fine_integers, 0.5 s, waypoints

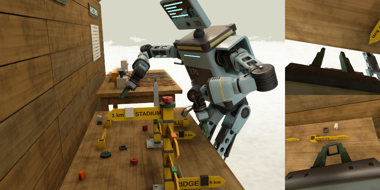R 514 -351 178, 64 -13 -76, -21 -98 0, 35. L 325 365 112, -24 11 -96, -43 -90 0, 44. Base. Camera 1103 1367 610, -39 -89 -23, -91 41 -4
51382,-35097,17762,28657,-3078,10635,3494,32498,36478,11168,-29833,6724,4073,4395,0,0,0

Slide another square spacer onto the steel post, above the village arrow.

49914,-18302,29666,30288,5648,10724,2819,32524,36487,11237,-29834,6721,4061,4395,0,16,1
